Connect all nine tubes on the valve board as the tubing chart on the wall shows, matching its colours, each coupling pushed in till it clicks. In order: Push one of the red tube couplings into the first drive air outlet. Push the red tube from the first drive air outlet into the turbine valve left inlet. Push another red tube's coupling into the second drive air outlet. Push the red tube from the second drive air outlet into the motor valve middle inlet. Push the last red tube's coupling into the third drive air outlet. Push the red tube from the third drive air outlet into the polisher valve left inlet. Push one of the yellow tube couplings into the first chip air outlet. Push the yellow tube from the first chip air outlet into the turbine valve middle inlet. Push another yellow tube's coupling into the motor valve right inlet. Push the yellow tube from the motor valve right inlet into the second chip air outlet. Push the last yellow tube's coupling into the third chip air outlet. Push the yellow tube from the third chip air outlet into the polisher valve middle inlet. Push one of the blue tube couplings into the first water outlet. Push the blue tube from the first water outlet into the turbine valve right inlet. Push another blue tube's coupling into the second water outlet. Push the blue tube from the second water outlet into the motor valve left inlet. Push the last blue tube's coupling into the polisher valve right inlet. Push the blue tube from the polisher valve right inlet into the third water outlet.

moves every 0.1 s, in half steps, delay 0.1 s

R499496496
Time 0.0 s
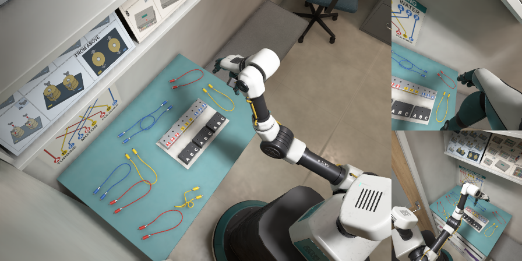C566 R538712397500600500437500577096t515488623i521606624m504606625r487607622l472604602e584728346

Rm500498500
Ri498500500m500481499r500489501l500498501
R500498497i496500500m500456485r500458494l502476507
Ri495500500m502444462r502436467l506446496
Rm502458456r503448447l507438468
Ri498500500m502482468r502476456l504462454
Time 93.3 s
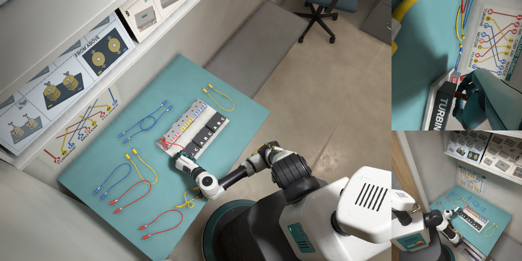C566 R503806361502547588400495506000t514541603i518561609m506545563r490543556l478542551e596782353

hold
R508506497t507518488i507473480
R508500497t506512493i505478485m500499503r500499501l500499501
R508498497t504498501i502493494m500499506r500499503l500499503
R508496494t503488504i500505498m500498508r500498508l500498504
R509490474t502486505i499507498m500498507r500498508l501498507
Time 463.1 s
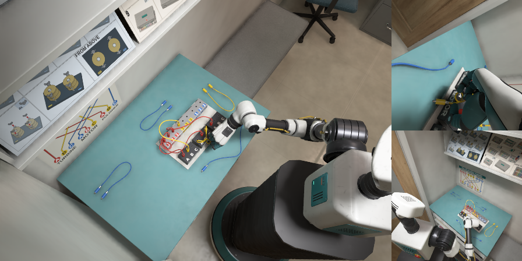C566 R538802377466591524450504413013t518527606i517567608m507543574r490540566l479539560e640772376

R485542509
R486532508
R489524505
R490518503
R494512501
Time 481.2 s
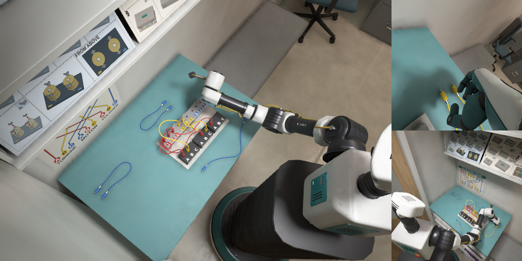C566 R530803448492599493521508598013t517527606i517567608m506543575r490540566l478539559e598762383

R501506490517550516500
R501508486520564521500
R503508486522564521500
R506506487521558520500
R508506486520552518500
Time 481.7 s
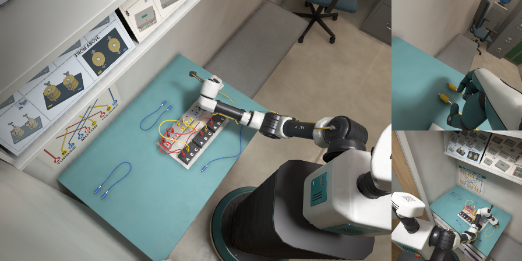C566 R530805447479597513559501581013t517527606i517567608m506543575r490540566l478539559e595764378

R507500489517542516500
R506500491514532512500
R506496494509520506500
R504498495
hold
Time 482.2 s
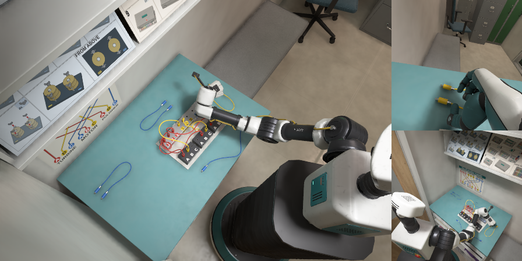C566 R531805446476592531580500561013t517527606i517567608m506543575r490540566l478539559e591764373

hold
hold
R496522512500490500500t500501499i500498499m500500499
R490546525500484500500t501509497i502491496m500500497r500500498l501500499
R490556525500488500500t500503499i500497499m500500499r501500500l501500500
R490544515t501510497i502491496m500500498r500500498l501501498
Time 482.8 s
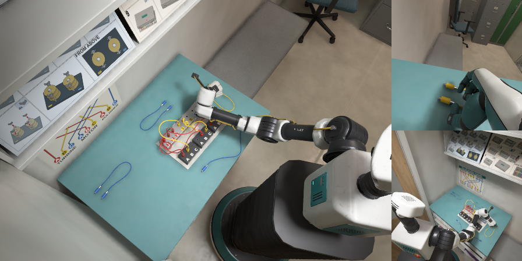C566 R530810448475592530576500565010t517529605i518565607m506543574r490540566l478539559e591764374

R493528504t500499501i500499501m500500501r500500501l500500501
R496514498t501506498i501493498m500500499r500500498l500500499
R498504497t500495502i499505503m500500502r500500501l500500502
R500502496t500496502r500500501l500500501
R501504497t499495503i499506503
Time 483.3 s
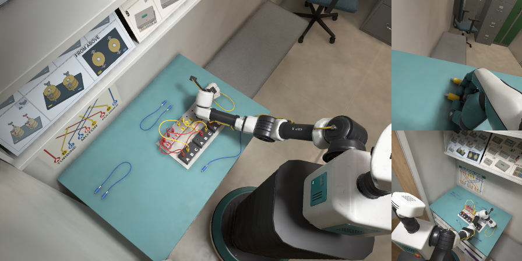C566 R528818450474592529575500566002t518534604i519559606m506543573r490540564l479539558e587762374

R501502497t499498501i499502501
hold
hold
hold
Rt500504500i501495500
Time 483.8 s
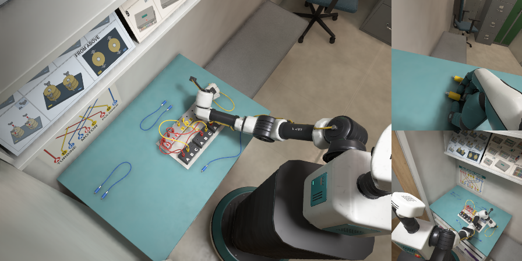C566 R528818450474592529575500566008t518531606i518564608m506543574r490540566l479539560e587762373

hold
Rt500504500
Ri500495500
Rt500498500i500499500
Rt500499499i500498499m500500499r500500499l500500499
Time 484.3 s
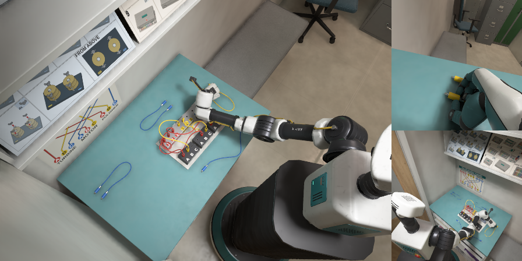C566 R528818450474592529575500566002t518534606i518559608m506543574r490540566l479539560e587762373

Rt500503498i500496498m500500497r500500497l501500497
Rt501505498i501496498
Rt500505498i501496498m500500497r500500497
Rt500506498i501495498m500500497r500500497l501500497
Rt500504499m500500497
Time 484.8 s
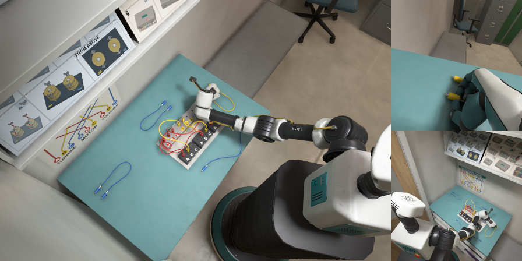C566 R528819450474592529575500566001t518534605i519558607m506543571r490540563l479539557e587762373

Rt500502500i500497500m500500497r500500497
Ri500497499m500500497r500500497l500501498
R502496499t500504498i500496498m500500497
R503480498i501495498m500500497r500501498l500501498
R502456496500498500500t500505498
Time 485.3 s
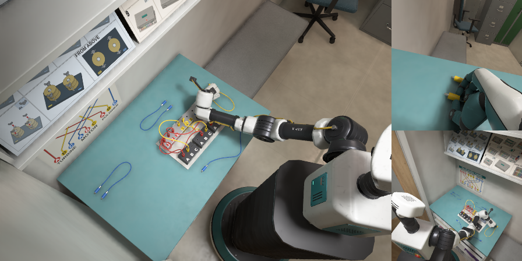C566 R528818450474592529575500566001t518534606i518558607m506543566r490540559l479540553e587762373

R501422497502494499500t501503499i501496499m500501498r500501499l500501499
R498398497502488496500t500501500i500498499m500501499r499502499
R499378491505478492500t500502499m500501501r499502500l500501500
R501368486508470490500i500497498
R503364482510464489500t500504498i501496497m500500501
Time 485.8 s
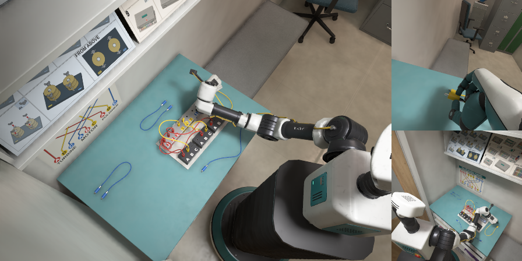C566 R528797449474592528567496574002t518534606i518558608m506544564r490542557l479541552e592763376

R504364479511462491500i501495497m500500499r500500499
R505364478512462493500t501505498l500500499
R504366476511460495500i501495498m500501498r500501498
R500364477514456496500
R495364480516452495500
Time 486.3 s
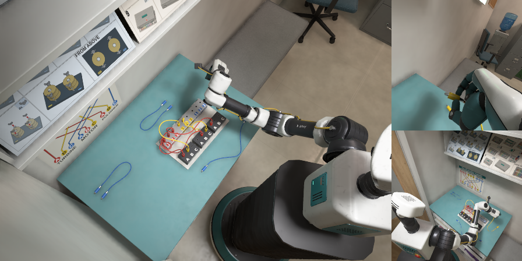C566 R528763444470591528538485591002t518534606i519557608m506545563r490543556l478542551e598764380

R490368483518446491500t500503499i500497499
R484374489519442489500t500502499m500499502r500499501l501500501
R477392493518438484500m500499503r500499502l501499502
R470412497516436481500r500499503
R462436500514436480500t500503499
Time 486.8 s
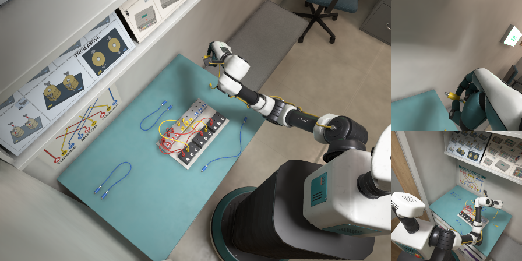C566 R524734441466591525489469595002t518534606i518557608m506544565r490542558l479541552e598756391

R458454500512436481500i501496498
R451472500508436483500t500504498m500500499r500500499
R446482496508434486500t500505498i501495497r500501498l500501499
R442492489505432492500i501494497m500500498
R440498483503432498500t501506497r500501498l500501498
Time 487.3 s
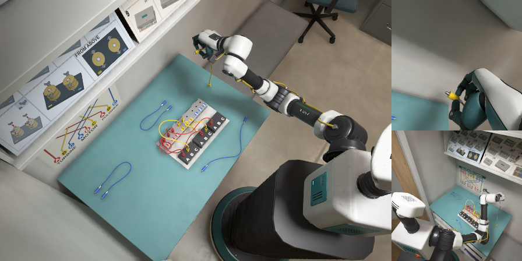C566 R512726441469594515437468570001t518534606i519557608m506544565r490542558l479541553e598746400

R439502476502432503500m500501498
R439502469502434508500t501507497i501493496
R439504462503434512500
R441504456503434517500
R441506449504434521500
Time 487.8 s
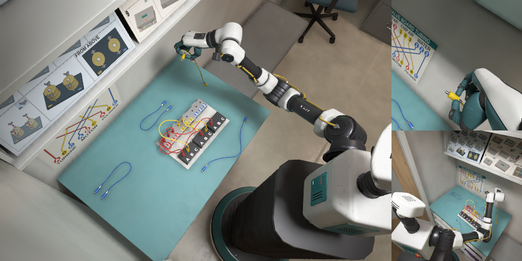C566 R496727434461592498410463523002t518534606i518557608m506545563r490543556l478542551e596740404

R442508444505436523500
R444510436507438526500
R444510427508438528500
R447512417508438528500
R450510411508438528500
